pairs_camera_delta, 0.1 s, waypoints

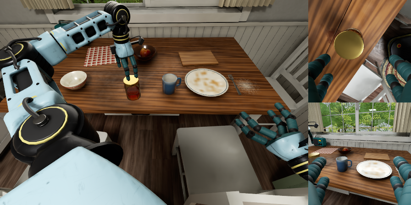R 320 37 425, -27 -73 63, 96 -22 16, 106, tips 19 -61 131, 19 62 131, -19 61 131, -19 -61 131. L -121 -149 628, 1 65 76, 49 66 -57, 93, tips 18 54 131, 19 -54 131, -19 -54 131, -19 54 131. Camera 588, -2 -65 -76

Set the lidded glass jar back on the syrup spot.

done
